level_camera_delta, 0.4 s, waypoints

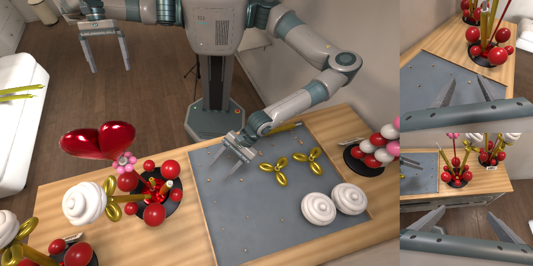R -390 486 618, 2 87 -50, -100 0 -3, 128. L 33 740 270, -56 74 -38, -71 -18 68, 66. Base. Camera 882, -5 85 52, 100 6 0

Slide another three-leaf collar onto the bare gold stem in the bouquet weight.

R501500500500500500501 L657544538508502477500 B500500500
